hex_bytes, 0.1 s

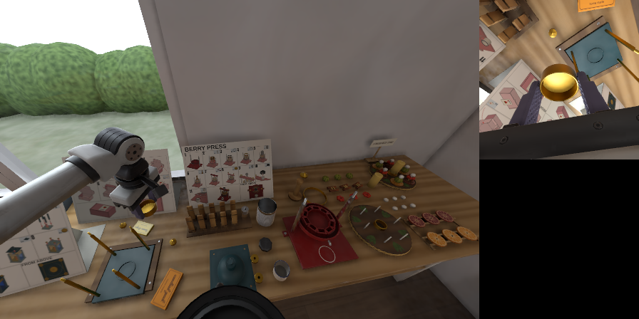R -275 405 280, -15 99 4, -21 1 -98, 49. Base. Head -7 39. Camera 673, 0 63 78, 100 0 0

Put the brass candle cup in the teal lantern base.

7168D482B7E9808749A57800800800800800
